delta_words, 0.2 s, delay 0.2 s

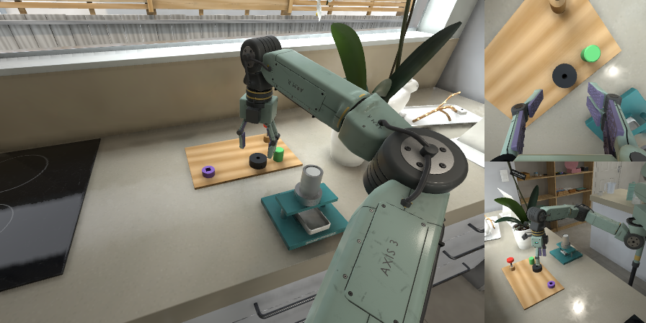R 42 366 551, 0 100 3, 92 1 -39, 76. Base. Head 16 37. Camera 454, 0 61 80, 100 0 0

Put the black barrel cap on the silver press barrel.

R left 2 down 4 away 1 tipnear 2 B500500500 E500500
